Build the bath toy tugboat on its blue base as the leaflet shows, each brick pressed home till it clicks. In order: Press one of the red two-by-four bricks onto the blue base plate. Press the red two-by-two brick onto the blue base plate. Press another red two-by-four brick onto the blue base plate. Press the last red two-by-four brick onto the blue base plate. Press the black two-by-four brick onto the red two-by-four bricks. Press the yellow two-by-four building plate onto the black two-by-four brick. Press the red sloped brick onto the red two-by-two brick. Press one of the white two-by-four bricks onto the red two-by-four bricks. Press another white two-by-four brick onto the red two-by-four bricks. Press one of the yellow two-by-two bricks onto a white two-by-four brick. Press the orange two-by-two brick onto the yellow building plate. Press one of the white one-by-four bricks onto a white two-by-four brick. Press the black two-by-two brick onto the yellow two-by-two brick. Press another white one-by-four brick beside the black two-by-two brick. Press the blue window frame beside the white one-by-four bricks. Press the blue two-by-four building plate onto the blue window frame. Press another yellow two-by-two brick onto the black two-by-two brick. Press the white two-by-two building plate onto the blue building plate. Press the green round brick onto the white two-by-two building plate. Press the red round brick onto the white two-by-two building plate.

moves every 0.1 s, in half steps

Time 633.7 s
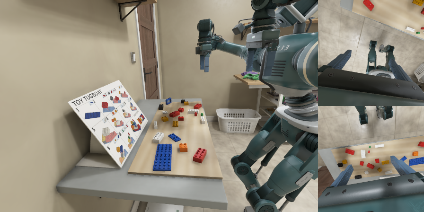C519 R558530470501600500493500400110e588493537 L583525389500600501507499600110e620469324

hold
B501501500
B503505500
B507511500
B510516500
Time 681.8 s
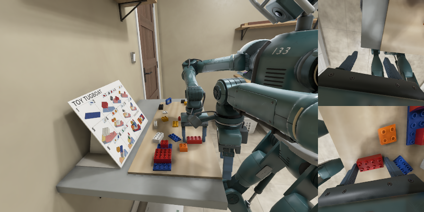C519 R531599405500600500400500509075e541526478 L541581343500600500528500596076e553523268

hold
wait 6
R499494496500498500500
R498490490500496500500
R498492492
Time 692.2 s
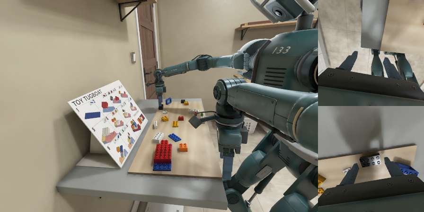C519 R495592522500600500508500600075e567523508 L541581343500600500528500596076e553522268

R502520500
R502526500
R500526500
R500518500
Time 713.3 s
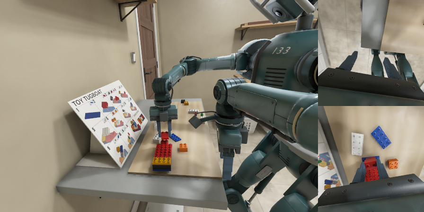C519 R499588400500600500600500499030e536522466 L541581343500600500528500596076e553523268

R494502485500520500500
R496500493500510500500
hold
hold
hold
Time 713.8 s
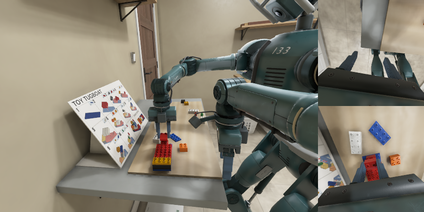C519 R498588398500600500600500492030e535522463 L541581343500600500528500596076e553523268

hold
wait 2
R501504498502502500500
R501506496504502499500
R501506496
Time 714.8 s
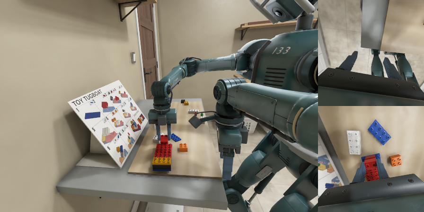C519 R499591398501600502600500491030e535523462 L541581343500600500528500596076e553523268

R500508500
R500510502
R502516501
R502522501
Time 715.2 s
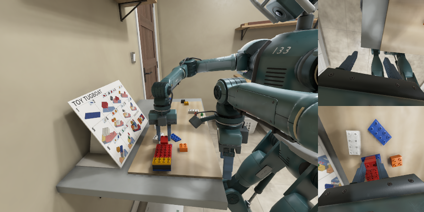C519 R499592398500600501600500491030e535524462 L541581343500600500528500596076e553522268

R505526503501500498500
hold
hold
R502512501
R500504500502500500500
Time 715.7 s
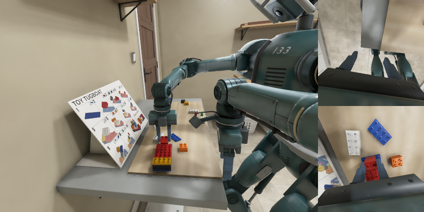C519 R499592398500600501600500491030e535524462 L541581343500600500528500596076e553523268

R500502500
hold
hold
R500502500500500500510
R500502500500500500509
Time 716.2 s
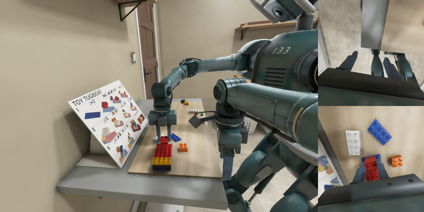C519 R499592398501600501600499491031e535524462 L541581343500600500528500596076e553523268

hold
hold
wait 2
R500494500
R500486500
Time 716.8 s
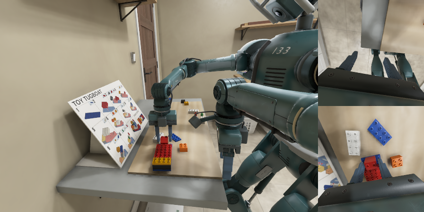C519 R499592398501600501600500491039e535524462 L540581343500600500528500596076e553523268

R500474502
R503464505500496500536
R508460517500484500500
R516460531500472500500
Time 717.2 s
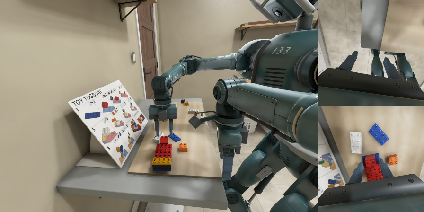C519 R500585399500600501600500496049e535520464 L541581343500600500528500596076e553523268

R525464550500456500500 L494494510
R534472562501442498500 L483486525
R540486572501432498500 L468480547500502500500
R543494582500424498500 L453478567
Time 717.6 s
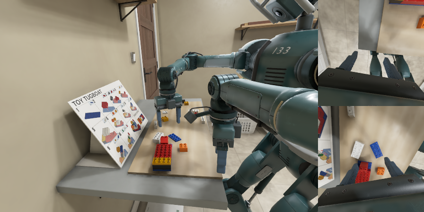C519 R506579412500600501593499536075e541517478 L537578348500600500529500596076e548522273

R544500586500420498500 L436478592500502500500e423484591
R544500586500422498500 L428482608500502500500
R545502584500422500500e561494574 L421490616500504500500
R545500584500420500500 L418496619
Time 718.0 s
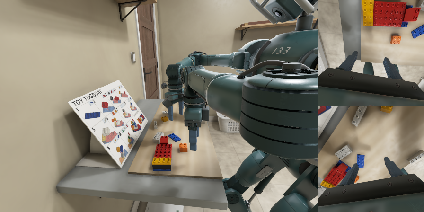C519 R516579431500600501558500582075e553517496 L522574370501600500531500595076e532519295

R546500586501420498500 L418500619500502502500
R544500586501420498500 L418504619500504502500
R543502584500420500500 L419512617
R545506584500420500500 L422524612500502502500
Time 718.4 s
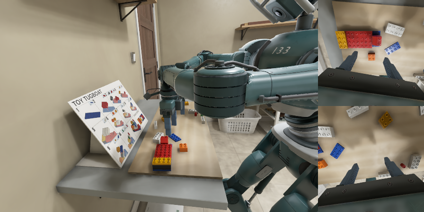C519 R525579449500600500502500600075e570517509 L505575396501600500533500595076e525520323

R545514584502420500500 L433538597500502502500
R543520584501420498500 L444550575
R545526584500420498500 L459554551500502502500
R545528584500420500500 L477552530
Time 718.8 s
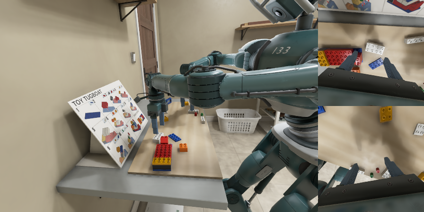C519 R535583467500600500446500584075e590519518 L493584413501600499534500594076e527525346

R545530584500420500500 L489542513
R542530578502424500500 L497528503
R535528568502436500500 L498514499
R528524555500448500500
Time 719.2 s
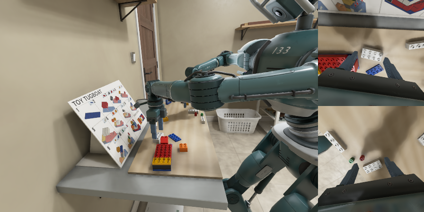C519 R544589484500600500410500544075e609520520 L492590415500600500534500594076e528528350

R520518538500464500500
R512510522502478500500
R504504509
R501502504500498500500
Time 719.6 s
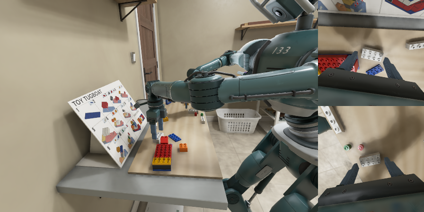C519 R547591490500600500403500526075e614520520 L491590415500600500534500594076e528528350

hold
hold
hold
R500508498 L499504504500502500500
R500518498500498500500 L500510508
